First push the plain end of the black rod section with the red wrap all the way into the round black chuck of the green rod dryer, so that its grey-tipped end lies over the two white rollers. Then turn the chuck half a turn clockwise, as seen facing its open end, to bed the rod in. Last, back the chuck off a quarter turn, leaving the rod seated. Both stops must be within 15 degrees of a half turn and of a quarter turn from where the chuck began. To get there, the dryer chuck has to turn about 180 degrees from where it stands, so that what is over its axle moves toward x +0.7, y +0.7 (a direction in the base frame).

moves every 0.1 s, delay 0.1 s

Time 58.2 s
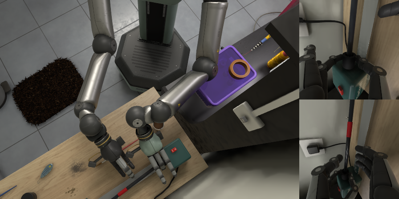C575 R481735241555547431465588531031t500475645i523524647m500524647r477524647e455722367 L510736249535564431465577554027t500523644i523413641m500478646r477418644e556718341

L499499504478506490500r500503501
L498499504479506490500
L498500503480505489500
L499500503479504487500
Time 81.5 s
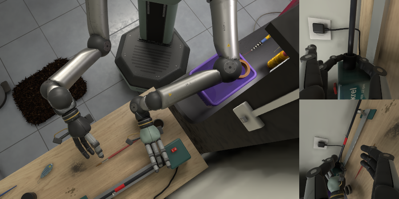C575 R451722258545548425441580515059t500461645i523538647m500538647r477538647e448728371 L510737250533524409488597521027t500524644i523414642m500480645r477422645e571700333

L500495500519496509500
L500495500519495508500
L501496500518495508500
L501496499519495508500
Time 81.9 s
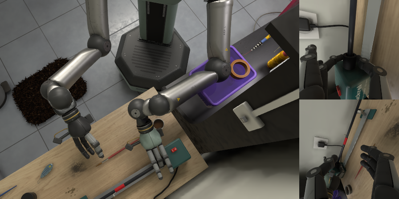C575 R451722258545548425441580515059t500461645i523538647m500538647r477538647e448728371 L510736249533553422473585546027t500524644i523414642m500480645r477422645e565715339

L501496499519496508500
L502496500519496508500
L502497500519497508500
L502497499519498508500
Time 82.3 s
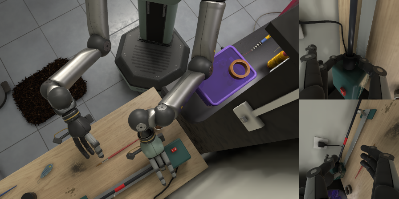C575 R451722258545548425441580515059t500461645i523538647m500538647r477538647e448728371 L510735249529577443460564566027t500524644i523414642m500480645r477422645e550719341

L502497499518499509500
L502497499518499510500
L502497499518499511500e490461487
L502498500517500511500
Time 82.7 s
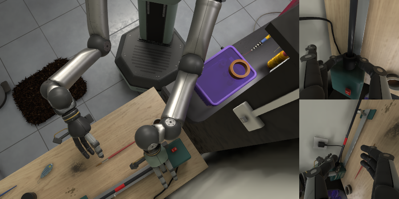C575 R451722258545548425441580515059t500461645i523538647m500538647r477538647e448728371 L510735248518593469452536580027t500524644i523414642m500480645r477422645e540709339

L501498500513500508500
L500497501509500505500t500478492m500530486
L500497502504500503500t500493498m500511497
Lt500501500m500501500
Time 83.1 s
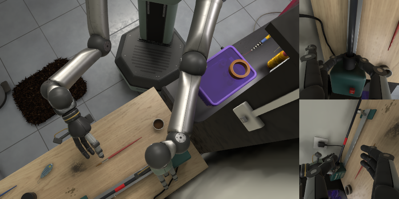C575 R451722258545548425441580515059t500461645i523538647m500538647r477538647e448728371 L511735248506599490449512585027t500524644i523414642m500480645r477422645e539694334

Lm500501500
Lt500501500m500500499
hold
Lt500503500m500499500
Lt500506500i500495496m500494500r500492496
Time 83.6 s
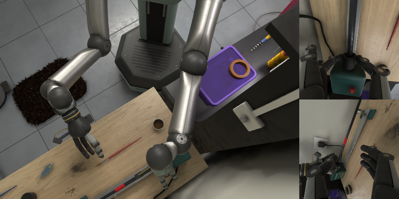C575 R451722258545548425441580515059t500461645i523538647m500538647r477538647e448728371 L511735248505599490449511585033t500527645i523414642m500476646r477422645e539694334

Lt500507500i500492494m500492500r500484491
Lt500504500i500490493m500494500r500484490
Li500489491r500485490
Li500492493
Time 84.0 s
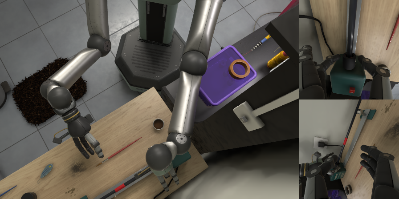C575 R451722258545548425441580515059t500461645i523538647m500538647r477538647e448728371 L510735248505599490449511585045t500532645i523405635m500470646r477407636e539694334

Li500494495m500500501r500493495
hold
hold
Lr500498498
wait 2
L501499502495500497500
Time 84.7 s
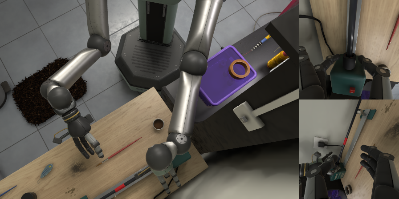C575 R451722258545548425441580515059t500461645i523538647m500538647r477538647e448728371 L511735248505599490449511585045t500532645i523397629m500470647r477399631e539694334

L501500503489499493500
L500500504481499488500
L499499504475500485500
L498500505473501484500r500497497
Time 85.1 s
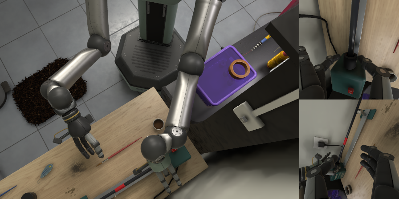C575 R451722258545548425441580515059t500461645i523538647m500538647r477538647e448728371 L511735248515595474450530581045t500532645i523398629m500470647r477399631e539705337

L499501504473501484500
L499502504473501484500
L499502504473501485500
L498502503474502486500
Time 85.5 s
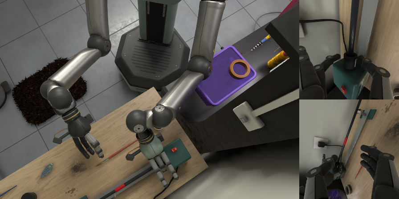C575 R451722258545548425441580515059t500461645i523538647m500538647r477538647e448728371 L510735249535570438464571560045t500532645i523398629m500470647r477399631e552717340

L498502503475502486500
L499503503476502486500
L500503502477502485500
L500503501479501486500
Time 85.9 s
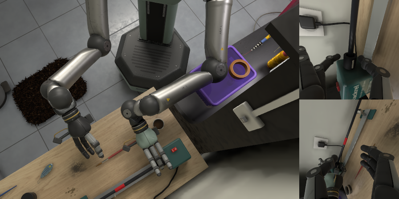C575 R451722258545548425441580515059t500461645i523538647m500538647r477538647e448728371 L509736249545533417482594528045t500532645i523398629m500470647r477399631e562707335

L500502502483501490500
L500501502488501493500t500498500m500503500r500498498
Lt500494500m500507500
Lt500491500m500510500
